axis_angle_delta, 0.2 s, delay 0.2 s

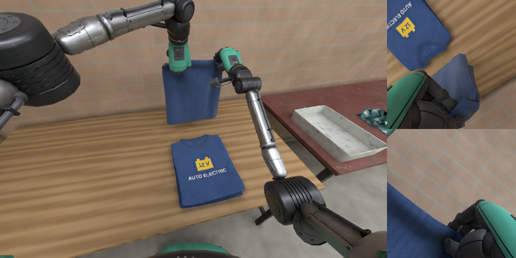R 723 -102 405, 84 22 -50, 49 11 87, 0, tips 16 45 121, 22 62 127, 1 57 127, -13 48 122, -28 50 109. L 678 83 413, 85 22 -48, 47 11 88, 2, tips 18 -33 125, 21 -50 126, 2 -49 124, -13 -48 122, -28 -48 109. Base. Head 0 42. Camera 101 0 622, 72 0 -70, 0 -100 0

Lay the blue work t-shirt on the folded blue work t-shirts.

right position: -0.4 -0.1 -1.9; rotation: 0.11 0.68 -0.72 0.4; thumb: 0.4 2.9 -1.7; index: -0.2 -3.0 -1.3; middle: 0.3 -1.5 -0.8; ring: 0.0 0.0 -0.1; little: 0.0 0.0 0.0
left position: -0.4 -0.1 -1.9; rotation: -0.03 1.00 -0.03 0.5; gripper: 0.0; thumb: 0.3 -4.5 -2.3; index: -0.4 2.4 -1.3; middle: 0.3 1.0 -0.6; ring: 0.0 0.0 0.0; little: 0.0 0.0 0.0
base: 0.0 0.0 0.0
